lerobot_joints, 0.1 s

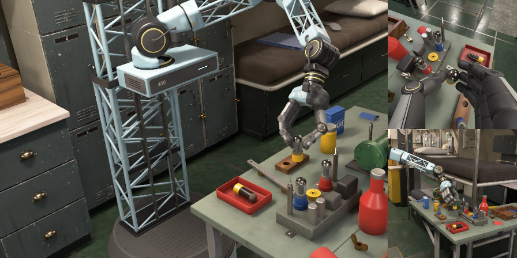R joints -63 72 -73 104 37 40 147, 748 8 154, 20 -65 -74, -94 -34 4, 26, tips 0 -24 176, 30 20 178, 0 25 179, -30 20 178. Torso joints 575. Camera 1500 -961 826, -70 55 -45, 65 76 -9
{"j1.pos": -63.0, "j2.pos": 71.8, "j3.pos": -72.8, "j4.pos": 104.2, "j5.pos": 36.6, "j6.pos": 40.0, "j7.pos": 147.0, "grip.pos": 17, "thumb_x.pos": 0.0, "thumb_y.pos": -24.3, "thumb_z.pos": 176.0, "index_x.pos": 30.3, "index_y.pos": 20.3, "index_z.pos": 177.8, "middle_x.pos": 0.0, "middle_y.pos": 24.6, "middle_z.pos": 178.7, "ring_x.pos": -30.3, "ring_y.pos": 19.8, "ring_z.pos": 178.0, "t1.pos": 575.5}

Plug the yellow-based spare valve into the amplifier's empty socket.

{"j1.pos": -57.1, "j2.pos": 72.2, "j3.pos": -72.7, "j4.pos": 98.0, "j5.pos": 36.0, "j6.pos": 41.1, "j7.pos": 145.7, "grip.pos": 7, "thumb_x.pos": 0.0, "thumb_y.pos": -23.3, "thumb_z.pos": 176.0, "index_x.pos": 30.3, "index_y.pos": 20.5, "index_z.pos": 177.9, "middle_x.pos": 0.0, "middle_y.pos": 20.5, "middle_z.pos": 177.7, "ring_x.pos": -30.3, "ring_y.pos": 20.0, "ring_z.pos": 178.1, "t1.pos": 575.5}
